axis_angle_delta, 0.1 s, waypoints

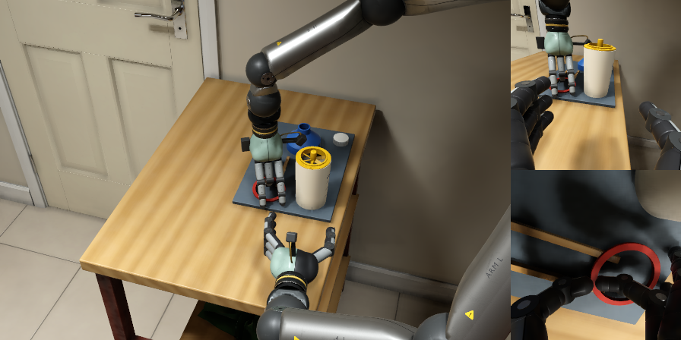R 607 -168 19, -4 2 -100, -43 90 3, 1, tips 0 -12 129, 23 86 141, 0 7 130, -23 84 142. L 467 53 106, 14 -99 -9, -99 -14 1, 103, tips 0 61 144, 23 -59 147, 0 -59 147, -23 -59 147. Base. Camera 280 896 1019, 24 -72 -66, -95 -31 -1

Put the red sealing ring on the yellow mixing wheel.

right position: 0.0 0.0 0.0; gripper: 0.0; thumb: 0.0 0.2 -0.2; index: 0.0 -0.3 0.2; middle: 0.0 -0.4 -0.1; ring: 0.0 -0.2 0.1
left position: 0.1 0.0 0.0; gripper: 10.2; thumb: 0.0 0.1 0.0; index: 0.0 0.0 0.1; middle: 0.0 0.0 0.1; ring: 0.0 0.0 0.1
base: 0.0 0.0 0.0
